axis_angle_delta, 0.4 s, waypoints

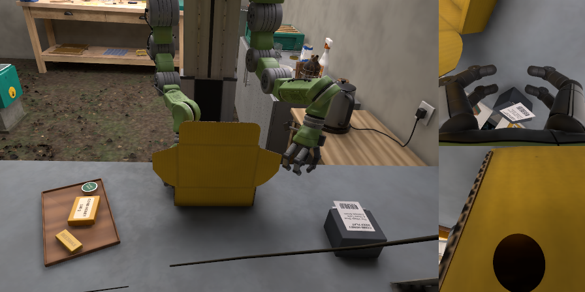R 582 -120 14, 56 -9 -82, 6 100 -7, 5, tips 18 -15 128, 18 6 125, -18 7 128, -18 -15 129. L 615 252 116, 24 -16 -96, -60 75 -28, 46, tips 18 31 131, 18 -31 131, -18 -31 131, -18 31 131. Base. Camera 1347 -79 674, -84 9 -54, 7 100 6

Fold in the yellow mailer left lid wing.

right position: -0.2 0.0 -1.7; rotation: 0.59 0.80 -0.03 0.6; gripper: 0.0; thumb: 0.1 1.3 -0.5; index: 0.0 -1.2 -0.7; middle: 0.0 -1.7 -1.1; ring: 0.0 2.1 -1.1
left position: 6.1 -2.4 0.4; rotation: -0.57 0.44 0.69 6.8; gripper: 4.6; thumb: 0.0 0.0 0.0; index: 0.0 0.0 0.0; middle: 0.0 -0.1 0.0; ring: 0.0 0.1 0.0
base: 0.0 0.0 0.0
